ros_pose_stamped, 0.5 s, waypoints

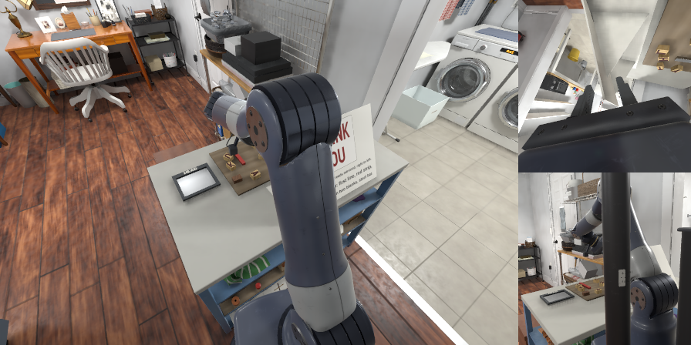R 517 -46 246, -9 -78 -61, 82 30 -49, 44. Base. Head -12 47. Camera 19 137 688, 67 -14 -73, -21 -98 0
pose: {position: {x: 0.5174, y: -0.0461, z: 0.2461}, orientation: {x: 0.432, y: 0.788, z: -0.405, w: 0.168}}
gripper: {position: 0.0439}
base: {forward: 0.0000, left: 0.0000, turn_left: 0.000}
head: {pan: -0.208, tilt: 0.821}

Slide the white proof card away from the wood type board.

pose: {position: {x: 0.5178, y: -0.0464, z: 0.2460}, orientation: {x: 0.432, y: 0.788, z: -0.405, w: 0.168}}
gripper: {position: 0.0039}
head: {pan: -0.206, tilt: 0.821}
